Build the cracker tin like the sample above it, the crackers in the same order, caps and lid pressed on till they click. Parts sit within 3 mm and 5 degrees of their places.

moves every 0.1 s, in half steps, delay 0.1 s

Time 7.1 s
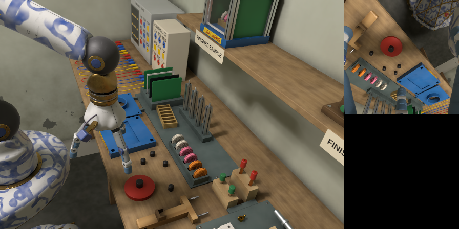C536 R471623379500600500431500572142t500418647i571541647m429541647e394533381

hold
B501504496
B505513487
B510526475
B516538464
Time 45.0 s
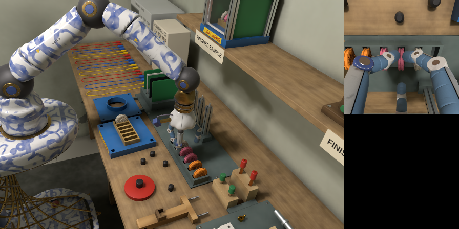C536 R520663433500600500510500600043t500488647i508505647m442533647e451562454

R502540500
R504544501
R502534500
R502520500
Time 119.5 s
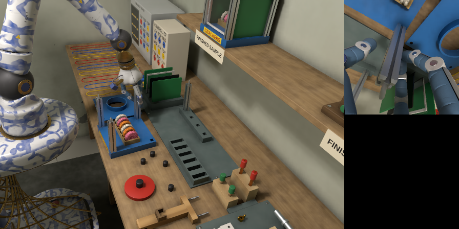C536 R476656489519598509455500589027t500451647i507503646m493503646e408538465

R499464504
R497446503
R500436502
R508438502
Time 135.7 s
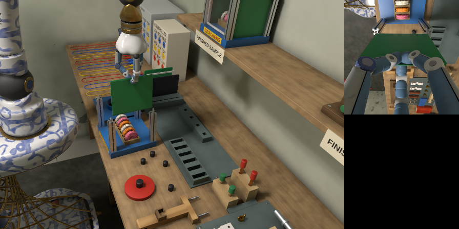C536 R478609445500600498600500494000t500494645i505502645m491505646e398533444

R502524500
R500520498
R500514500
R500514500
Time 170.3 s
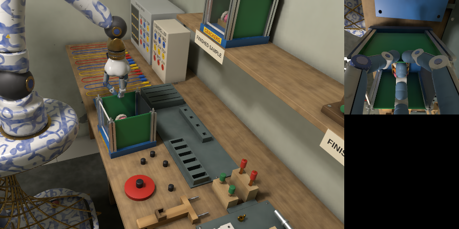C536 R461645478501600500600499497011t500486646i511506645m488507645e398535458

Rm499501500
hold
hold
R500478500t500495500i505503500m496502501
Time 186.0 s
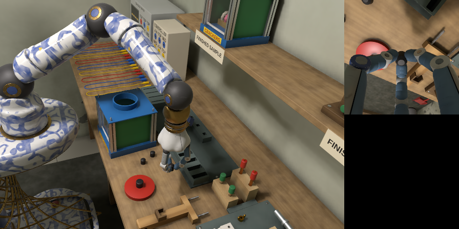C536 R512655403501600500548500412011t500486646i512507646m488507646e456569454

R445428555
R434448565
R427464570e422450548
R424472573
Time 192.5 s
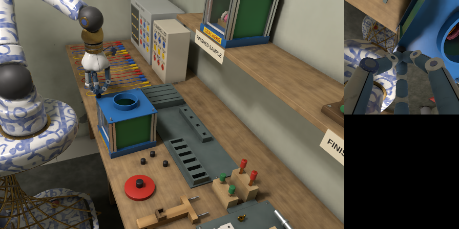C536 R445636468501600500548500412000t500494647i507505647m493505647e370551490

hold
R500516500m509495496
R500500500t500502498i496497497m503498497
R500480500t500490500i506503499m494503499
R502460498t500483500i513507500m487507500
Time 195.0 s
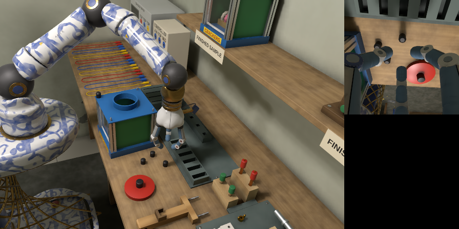C536 R510661427499600501497501400031t500476646i520512647m479512647e450569473

R500532502
hold
R498500500
hold
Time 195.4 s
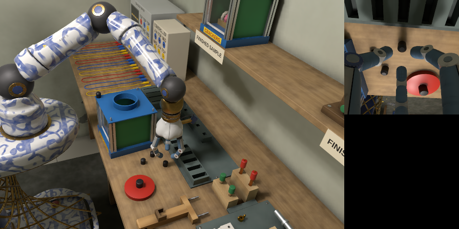C536 R509669427500600500498500400031t500476646i520512647m479512647e452573474

R500502500
R498516498
R497530495
R497534497
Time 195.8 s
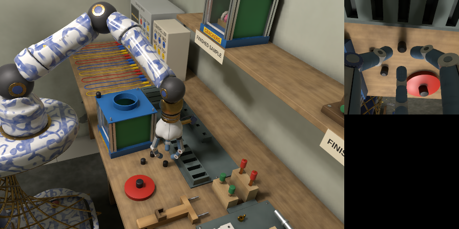C536 R509670427500600500498500400031t500476646i520512647m479512647e452574474

R497536497
R498532498
R500528500
R500518502
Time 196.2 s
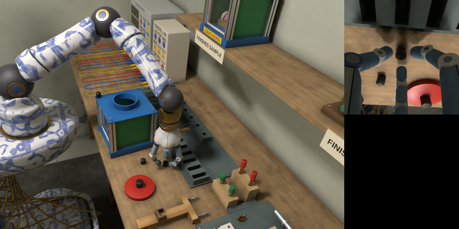C536 R509678427500600500498500400031t500476646i520512647m479512647e455577473

hold
hold
hold
Rt500505500i496498500m505497500
hold
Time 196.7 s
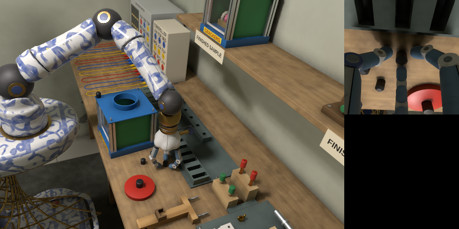C536 R509680427500600500498500400031t500476646i520512647m479512647e455578473

Rt500505500i496497500m505497500
Rt500505500i496497500m505497499
Rt500505500i496497500m505497499
Rt500505500i496498500m505497500
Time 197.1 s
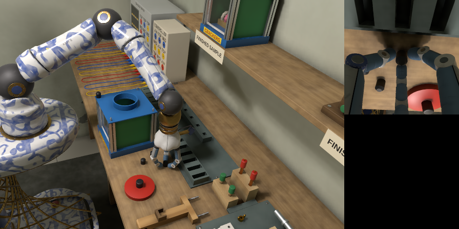C536 R509680427500600500498500400020t500482646i516509647m485509647e455578473

Rt500503500i495498500m502499500
Rt500505497i492496496m507496496
Rt500512493i485491490m515491490
Rt500517490i479487485m521488485
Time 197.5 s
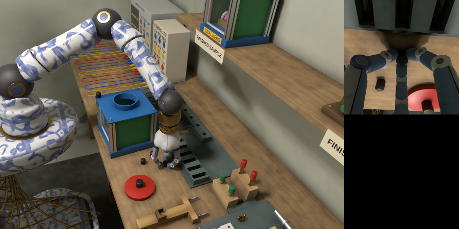C536 R509680427500600500498500400014t500485647i513508647m487507647e455578473

Rt500516491i480488486
Rt500515492m520489487
hold
hold
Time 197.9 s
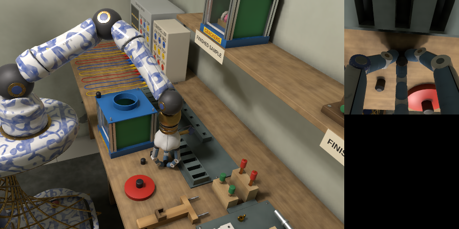C536 R509680427500600500498500400011t500486646i512507646m488507646e455578473

R500474500
R500444500
R498420500e476466505
R500402500
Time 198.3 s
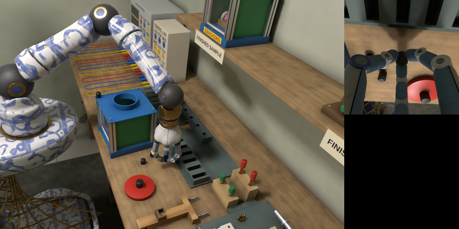C536 R509672427500600500498500400011t500486646i512507646m488507646e453575473

R499394504
R494392509
R487398524
R478406542e448462521
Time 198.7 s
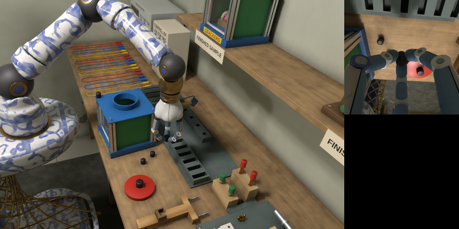C536 R508649428501600500498500400011t500486646i512507646m488507646e446565474

R468424562
R458442579
R454460588
R450474593e425482541
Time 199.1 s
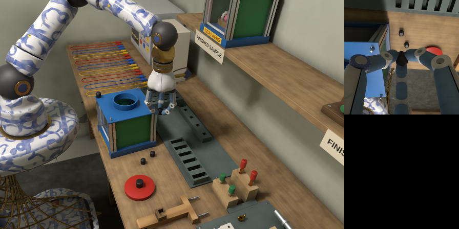C536 R500633443501600500498500400011t500486646i512507646m488507646e432556480

R450480595
R450482597
R450482593
R450484595
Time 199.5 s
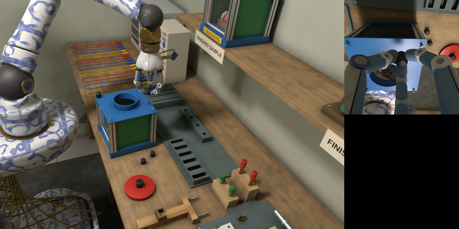C536 R489629464500600500498500400011t500486646i512507646m488507646e415552488

R451492592e438504529
R457504583
R470524559500500500500
R483536531
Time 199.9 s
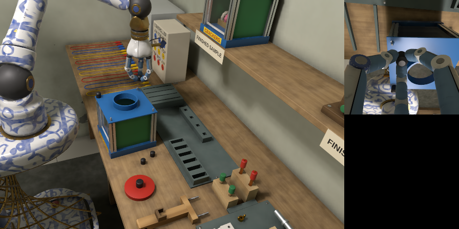C536 R479628483500600500498500400011t500486646i512507646m488507646e401552494

R493524511
R499508504
hold
hold
R500506498498500498500
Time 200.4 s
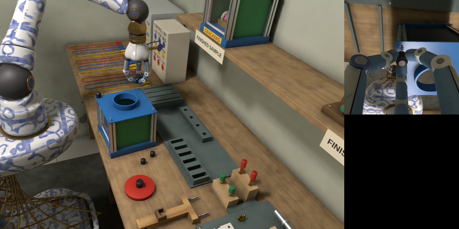C536 R478633486500600500498500400011t500486646i512507646m488507646e399554496

R498514498499500494500
R498518500500500492500m519488487
R498518500497500493500
R500514500
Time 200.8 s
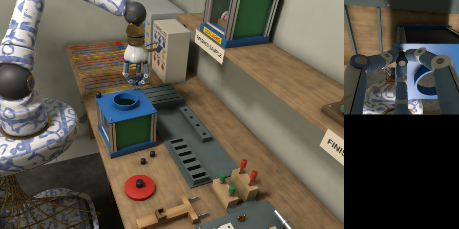C536 R478635486504600500497500400011t500486646i512507646m488507646e397554497

R500510500500500498500
R500510498
R500510500
R500506500
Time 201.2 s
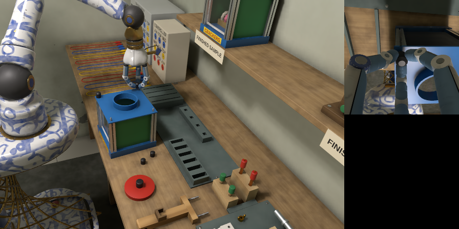C536 R478638486506600499498499400011t500486646i512507646m488506646e396555497

R500502500
hold
hold
R500504500t500508496i490494494m510494494
R500508500t500499500i499500500m501500500
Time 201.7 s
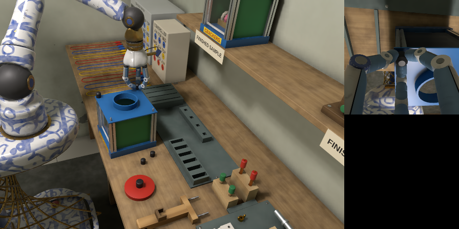C536 R478639486506600499497499400011t500486646i512507646m488506646e396555498

Ri501500500m499500500
Rt500499500i501501500m499501500
Rt500498500i501501500m499501500
Rt500498500i502501500m498501500
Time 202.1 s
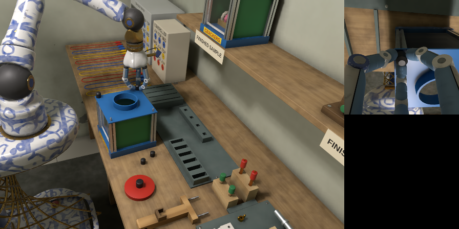C536 R478640486506600499497499400016t500484646i514508646m486507646e397555498

Rt500494500i505503500m494503500
Rm495503500
hold
Rt500498500i502501500
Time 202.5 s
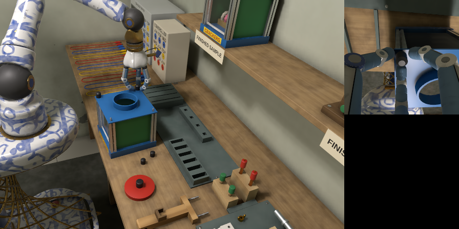C536 R478640486506600499497499400026t500478646i518511646m482510646e397555498

R500496500500500502500t500502500i498499500m502499500
R500478500501500506500t500504500i496498500m504498500
R500462498502500511500
R500470498502500509500t500504500i496498500m504498500
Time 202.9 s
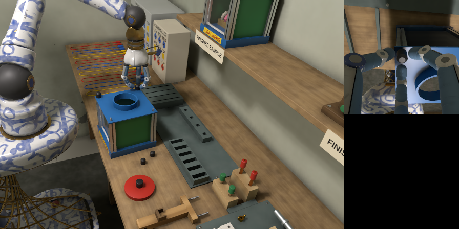C536 R478637486503600499498499400023t500481646i517510647m483509646e397555497

Rt500504500i496498500m504498500
Rt500504500i496498500m504498500
Rt500504500i496497500m504498500
Rt500504500i496497500m504498500
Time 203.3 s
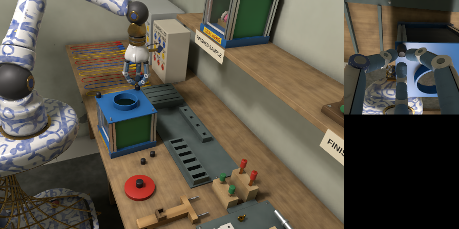C536 R478634486500600500498500400013t500485646i513507647m488507646e399554496

Rt500504500i496497500m504498500
Rt500504500i495498500m504498500
Rt500504500i495498500m504498500
R500504500t500504500i495497500m504497500
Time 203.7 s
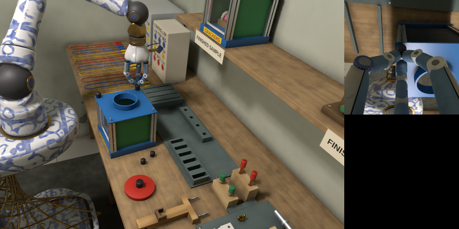C536 R478634486500600500498500400003t500490646i508505647m492505647e399554496

R500512500t500504501m504497500
R500516498t500501500i498498499m502499499
R500518498t500504498i494496496m506497497
R500526500t500506496i490495494m509495494
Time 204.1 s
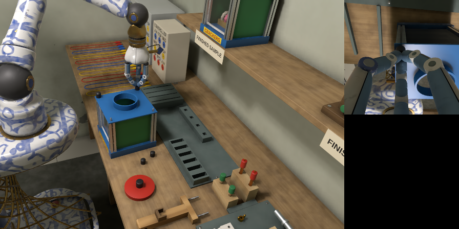C536 R478636485500600500498500400000t500492647i507504648m493504647e399554496

R500532502
hold
Ri490495495m509496496
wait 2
R499516504t500504498i492496496m507497497
